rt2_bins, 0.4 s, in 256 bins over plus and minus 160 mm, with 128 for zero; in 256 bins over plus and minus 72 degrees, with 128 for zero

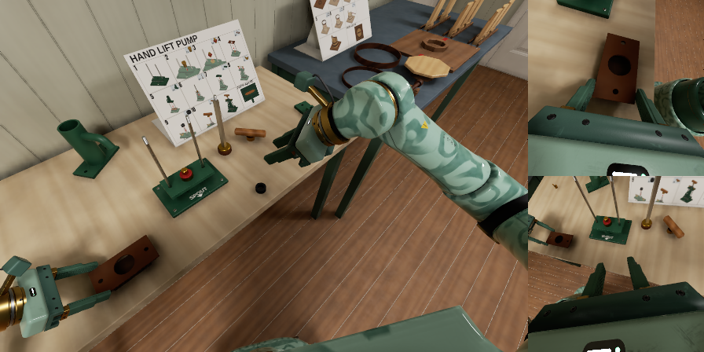R 475 -110 235, 40 58 -71, 82 -57 0, 40. L 357 317 35, 36 -63 -68, -87 -50 0, 71. Base. Head -12 52. Camera 148 -16 584, 60 -13 -79, -21 -98 0

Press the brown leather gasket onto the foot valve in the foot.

0 128 128 128 128 128 128 163 129 127 140 128 128 128 113 128 128 128 128 128
